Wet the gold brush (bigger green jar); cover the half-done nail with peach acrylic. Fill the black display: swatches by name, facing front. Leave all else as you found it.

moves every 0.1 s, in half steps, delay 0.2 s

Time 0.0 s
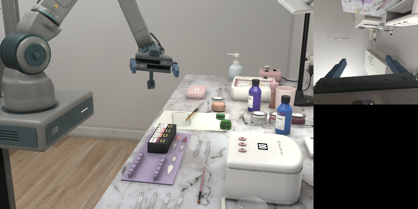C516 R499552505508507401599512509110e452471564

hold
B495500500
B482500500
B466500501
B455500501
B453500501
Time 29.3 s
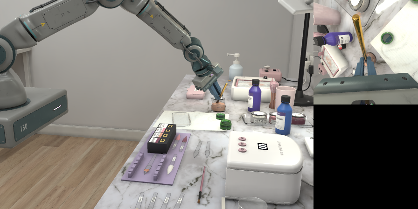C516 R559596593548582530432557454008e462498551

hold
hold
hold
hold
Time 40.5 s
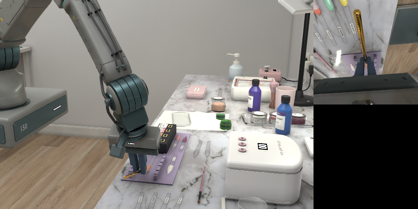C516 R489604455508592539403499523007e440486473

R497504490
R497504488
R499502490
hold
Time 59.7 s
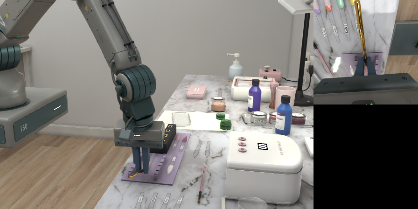C516 R490604456503598520402500517008e444482483

R499504490
R499504490
R499502490
R497500490
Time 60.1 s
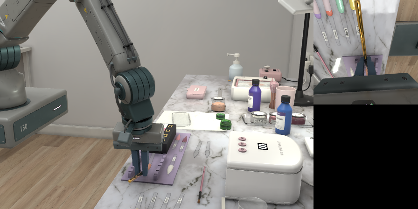C516 R490605454503598520402500517008e444483482

R500500496
R500502504
R501502508
R501500508
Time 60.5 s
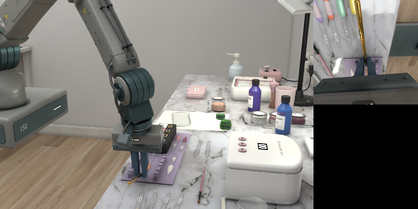C516 R490605453504598520402500517008e444483482

R500500502
R500502496
R499502492
R497500492
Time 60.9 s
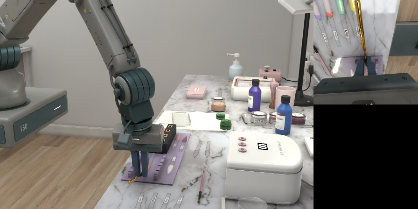C516 R490605453504598520402500517008e444483482

R497494492
R502488494
R517484509
R532484524
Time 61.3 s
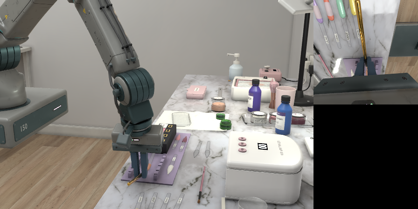C516 R490604452504598520402500517008e443483482

R526490522
hold
hold
hold
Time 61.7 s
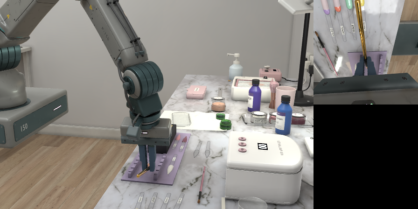C516 R494602455503598520402500517008e445482484

R505478514502502500490
R511460533
R522460575504502500500
R533472614508502499500
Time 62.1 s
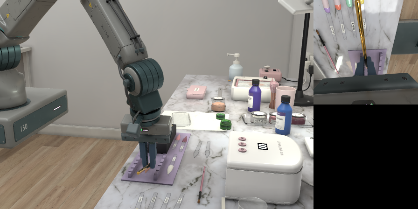C516 R495598458504598521402500518007e444479487

R540482635510504497500
R543488641510504497500
R543492643510504497500
R543496643508504497500e510492547
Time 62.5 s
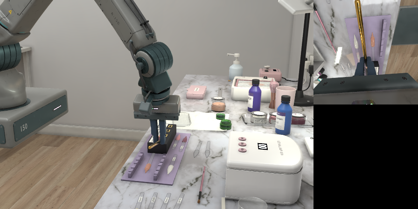C516 R503593485506596526402500521007e445474499

R541498643508504497500e514498547
R541500641510504497500
R543502643510504497500
R543502641510504497500
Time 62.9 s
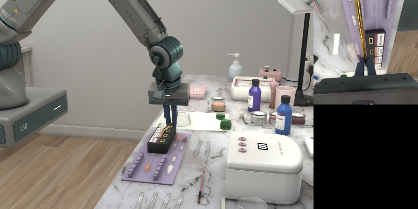C516 R512593517508594532403500524007e448474510

R541504641510504497500
R543508641510506497500
R543512641508506497500
R541512643508504497500
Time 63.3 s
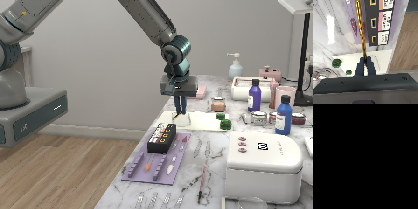C516 R522594547511592538404500527007e453478522

R541514641510504495500
R540520635510504495500
R535528618508504497500
R529534594506504498500
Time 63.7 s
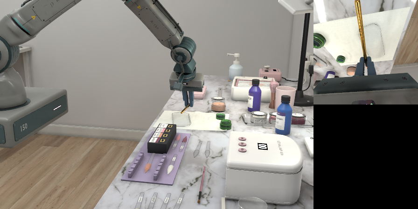C516 R531598578514589543405500530007e459487537

R518540553504502498500
R507544516
R500536498
R500524496
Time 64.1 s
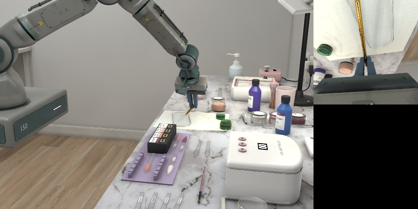C516 R535606591515588545405500532007e463496543

R500510498
R500504498500500500510
hold
hold
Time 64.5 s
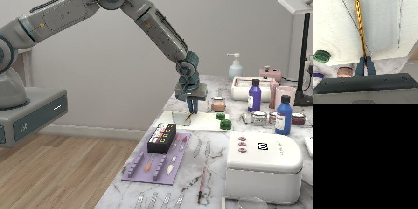C516 R535609591515588545405500532015e464498543

hold
hold
hold
hold
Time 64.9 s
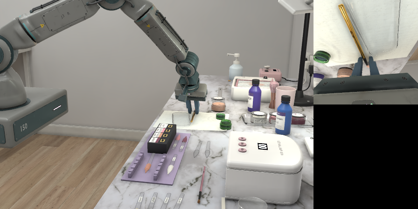C516 R535610591515588545405500532017e464498543

hold
hold
hold
hold
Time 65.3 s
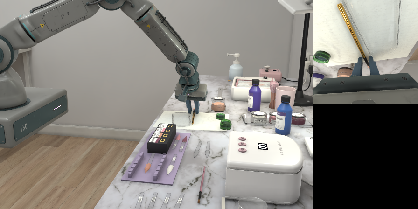C516 R535610591515588545405500532017e464498543

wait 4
R498474498498496498500
R495450492494490496500
R488446477485472489500
R481460459475452484503
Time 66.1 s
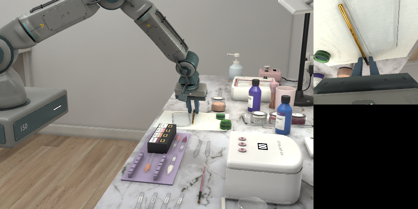C516 R535606591515588545405501530017e462494543

R480468445467438482500
R476474442463430483508
R473480438463426485500
R473482438465424489509
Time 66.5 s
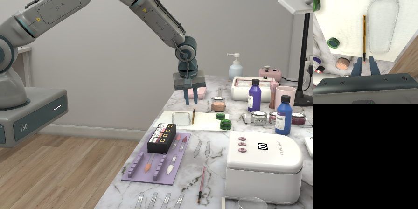C516 R531597581512594531402515491028e457486544

R473488436465424495500
R473490436466422499508
R473494436466422503500
R473494436468422504507
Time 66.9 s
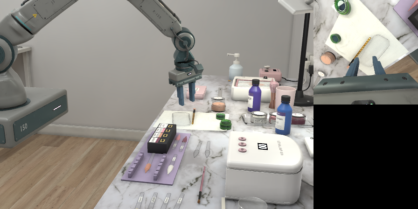C516 R525594568506599511425512435045e453481544

R473498438469422510500
R473498438469422514507
R473500438471424518500
R473500436472424522507
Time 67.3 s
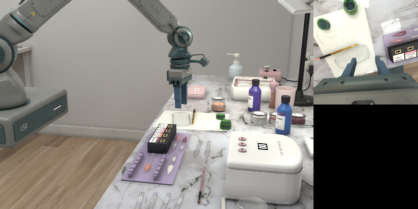C516 R519593554501599490475490404059e452479543

R473502436474424528500
R473504438474426532506
R473506438474428534500
R473506438477428538500
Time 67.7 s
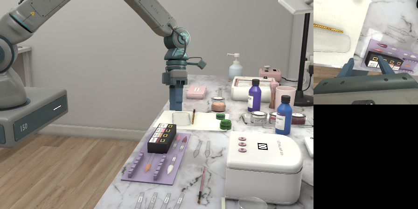C516 R513593540495595469535472410072e452479542

R473510438479430544500
R475512440479434546500
R478514447481444542500
R481512457485454537503
